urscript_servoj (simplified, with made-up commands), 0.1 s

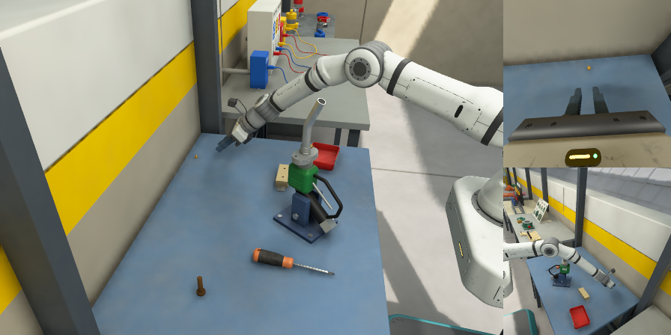R joints 25 72 58 68 22 -88, 853 -286 65, 71 6 -70, 8 -100 0, 21. Torso joints 511. Base. Camera 448 816 744, 22 -81 -55, -97 -26 0
servoj([0.4399, 1.2551, 1.0099, 1.1851, 0.3905, -1.5415])
rq_move(206)
set_torso([0.511])
set_base([0.000, 0.000, 0.0000])

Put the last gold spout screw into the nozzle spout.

servoj([0.4383, 1.2724, 0.9866, 1.1795, 0.3943, -1.5288])
